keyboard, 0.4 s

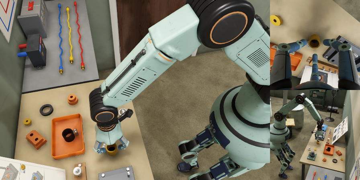R -86 724 315, 0 100 0, 20 0 -98, 53, tips 0 -34 146, 30 17 146, -30 17 146. Base. Camera 794, 0 79 61, 100 0 0

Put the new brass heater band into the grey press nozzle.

> a3 f27 x7 thumb 0 4 0 index -4 -2 0 middle 4 -2 0
